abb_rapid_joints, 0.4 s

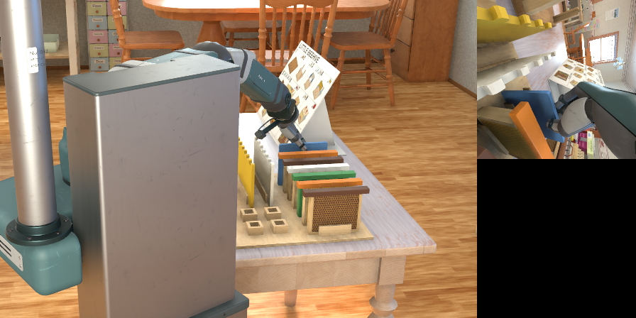R joints 67 83 37 10 -50, 373 -762 120, -28 -52 -81, 88 -48 0, 3, tips 15 37 124, 24 55 125, 6 55 125. Torso joints 716. Base. Camera -928 535 804, 72 -59 -37, -63 -78 2
MoveAbsJ [66.5,83.1,37.0,10.1,-50.5], vmax, fine, tool0;
g_MoveTo 2.6;
Set_thumb [15.3,37.2,124.0];
Set_index [23.6,54.9,125.5];
Set_middle [6.1,54.7,125.2];
Set_torso [716.2];
Set_base [0.0,0.0,0.0];

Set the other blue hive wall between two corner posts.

MoveAbsJ [66.6,76.4,42.7,11.2,-50.5], vmax, fine, tool0;
g_MoveTo 0.0;
Set_thumb [17.3,56.1,116.5];
Set_index [21.7,43.9,121.5];
Set_middle [5.5,46.0,120.8];
Set_base [-0.1,0.0,0.0];
